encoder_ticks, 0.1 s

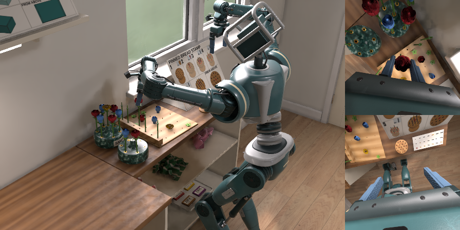R joints 134 43 -90 108 -49 106 -109, 331 -160 390, 0 0 -100, 0 -100 0, 110. L joints 117 46 -114 100 -88 83 -91, 510 258 200, 21 15 -97, 61 -79 1, 38. Torso joints 359. Base. Camera -733 1637 1229, 52 -69 -51, -80 -61 1
3568,2532,1019,3274,1487,3260,811,110,3375,2573,756,3186,1051,2987,1011,38,359,0,0,2048

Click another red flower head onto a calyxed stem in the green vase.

3568,2532,1020,3274,1487,3259,812,110,3400,2644,763,3207,1050,3005,918,28,359,0,0,2048
